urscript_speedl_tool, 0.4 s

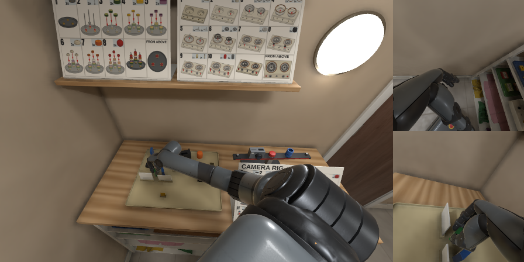R -234 715 466, -13 97 -19, -83 0 56, 12, tips 17 29 123, 24 51 124, 6 65 125, -13 42 57. L -358 931 -129, 41 60 69, 81 -59 3, 96, tips 17 13 122, 29 -106 123, 6 -107 125, -18 -107 121. Base. Head -40 42. Camera 1656, 0 67 74, 100 0 0

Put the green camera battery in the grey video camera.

speedl(in_tool([0.010, -0.001, -0.045, 0.00, 0.00, 0.00]), a=5) # right
rq_move(254) # right
set_thumb([-0.001, 0.003, 0.000]) # right
set_index([0.000, -0.003, 0.000]) # right
set_middle([0.000, -0.003, -0.002]) # right
set_ring([0.000, 0.000, 0.000]) # right
speedl(in_tool([0.000, 0.000, 0.000, 0.00, 0.00, 0.00]), a=5) # left
rq_move(0) # left
set_thumb([0.000, 0.000, 0.000]) # left
set_index([0.000, 0.000, 0.000]) # left
set_middle([0.000, 0.000, 0.000]) # left
set_ring([0.000, 0.000, 0.000]) # left
set_base([0.000, 0.000, 0.000])
set_head([0.00, 0.00])
